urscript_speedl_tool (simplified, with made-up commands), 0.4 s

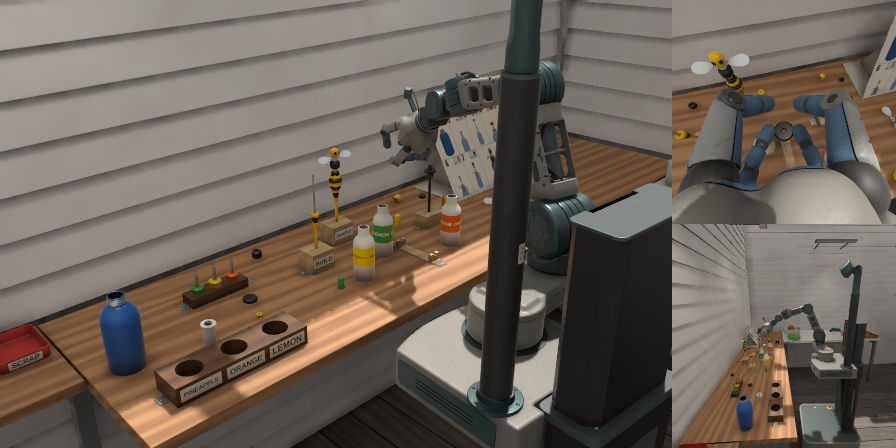R 147 577 1740, -35 64 68, 84 54 -8, 41, tips 0 -30 158, 30 0 158, 0 30 158, -31 0 158. Base. Camera 859, -1 41 91, 100 3 0

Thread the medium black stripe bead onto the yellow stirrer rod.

speedl(in_tool([-0.136, -0.200, -0.020, 0.16, -0.16, -0.19]), a=5)
rq_move(212)
set_thumb([0.000, 0.000, 0.000])
set_index([0.000, 0.000, 0.000])
set_middle([0.000, 0.000, 0.000])
set_ring([0.000, 0.000, 0.000])
set_base([0.000, 0.000, 0.000])
